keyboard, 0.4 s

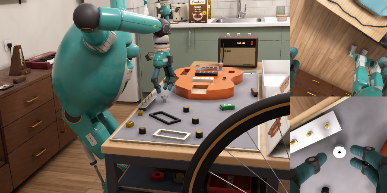R 54 395 1411, 1 100 -1, 64 0 77, 38, tips 0 -28 145, 12 27 147, -12 27 146. L 112 269 2228, 0 100 0, 22 0 -98, 126, tips 0 75 145, 12 -74 147, -12 -74 147. Base. Camera 1324, -1 29 96, 100 4 0

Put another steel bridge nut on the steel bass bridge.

R> d4 f25 i1 x7 thumb 0 5 0 index 0 -4 0 middle 0 -3 0
